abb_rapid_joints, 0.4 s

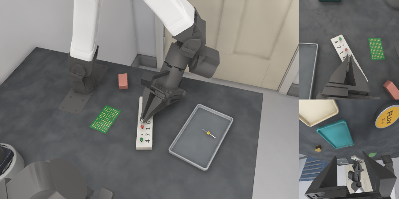R joints 45 -8 124 34 72 -32, 266 -55 85, 12 55 -83, -99 16 -4, 75. L joints -12 18 123 62 58 50, 277 224 32, -22 -59 -78, -93 36 -1, 7. Camera 445 -138 579, -25 59 -77, 94 33 -5
T_ROB_R: MoveAbsJ [44.8,-8.1,123.7,34.5,72.4,-32.2], vmax, fine, tool0;
T_ROB_R: g_MoveTo 75.0;
T_ROB_L: MoveAbsJ [-12.0,17.7,123.2,62.5,57.8,49.8], vmax, fine, tool0;
T_ROB_L: g_MoveTo 6.6;

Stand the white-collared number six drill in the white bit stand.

T_ROB_L: MoveAbsJ [-12.0,18.2,123.0,62.7,57.4,49.7], vmax, fine, tool0;
T_ROB_L: g_MoveTo 21.6;
